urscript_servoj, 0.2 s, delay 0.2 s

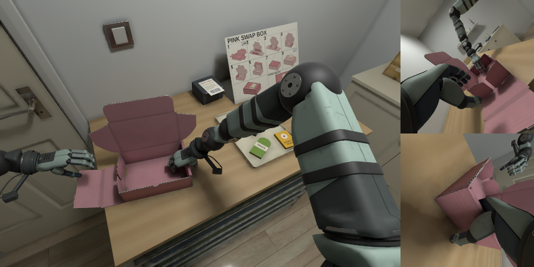R joints 115 12 20 98 -12 -6 -93, 511 -58 17, 24 -5 -97, 7 100 -3, 66, tips 12 0 104, 17 79 105, 3 78 105, -10 80 102. L joints 98 53 42 69 -28 -68 -93, 519 246 109, 2 -53 -85, -4 85 -53, 45, tips 13 -11 104, 18 -68 105, 4 -68 105, -11 -68 102. Torso joints 766. Base. Head -14 49. Camera 131 -18 636, 64 -16 -75, -25 -97 0
servoj([2.0049, 0.2030, 0.3509, 1.7033, -0.2154, -0.1086, -1.6183]) # right
rq_move(47) # right
set_thumb([0.012, 0.000, 0.104]) # right
set_index([0.017, 0.079, 0.105]) # right
set_middle([0.003, 0.078, 0.105]) # right
set_ring([-0.010, 0.080, 0.102]) # right
servoj([1.7151, 0.9201, 0.7257, 1.2053, -0.4807, -1.1895, -1.6193]) # left
rq_move(114) # left
set_thumb([0.013, -0.011, 0.104]) # left
set_index([0.018, -0.068, 0.105]) # left
set_middle([0.004, -0.068, 0.105]) # left
set_ring([-0.011, -0.068, 0.102]) # left
set_torso([0.766])
set_base([0.000, 0.000, 0.0000])
set_head([-0.2500, 0.8502])

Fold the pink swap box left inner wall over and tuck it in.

servoj([2.0038, 0.1649, 0.3561, 1.6736, -0.1742, -0.1514, -1.5741]) # right
rq_move(48) # right
set_thumb([0.013, 0.000, 0.104]) # right
servoj([1.1282, 0.9067, 1.4395, 0.7803, -0.4776, -1.5514, -1.6192]) # left
rq_move(113) # left
set_thumb([0.013, -0.010, 0.104]) # left
set_ring([-0.010, -0.068, 0.102]) # left
set_base([0.000, 0.000, 0.0004])
set_head([-0.2486, 0.8502])
